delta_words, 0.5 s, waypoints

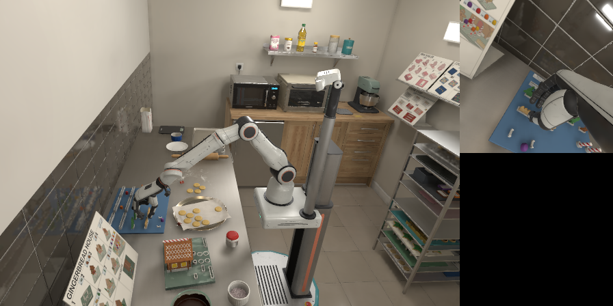R -365 1027 1235, -3 100 -1, -100 -3 -8, 17, tips 21 47 177, 34 86 178, 9 86 178, -14 57 94, -30 55 85. Base. Camera 1100, 3 46 89, 100 -6 0

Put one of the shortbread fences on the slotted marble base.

R down 35 away 1 tipaway 0 open 1t500500500i499500500m500500499r500500501l500500500 B500500500
